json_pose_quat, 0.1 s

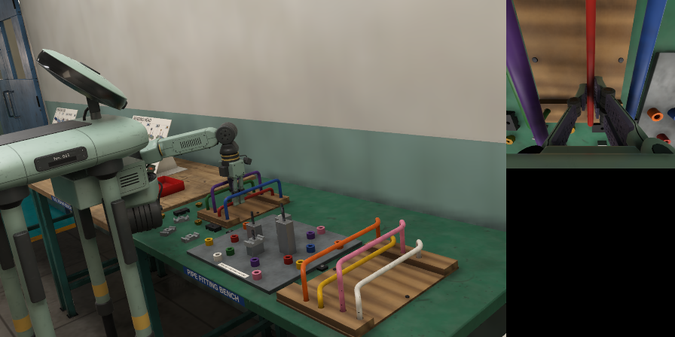R 637 91 55, 0 0 -100, 0 -100 0, 11. Base. Camera -365 -1365 652, 58 77 -27, 77 -62 -13
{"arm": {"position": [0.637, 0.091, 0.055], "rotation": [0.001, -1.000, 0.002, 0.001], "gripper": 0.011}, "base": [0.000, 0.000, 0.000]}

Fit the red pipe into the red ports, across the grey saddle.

{"arm": {"position": [0.637, 0.091, 0.059], "gripper": 0.000}}
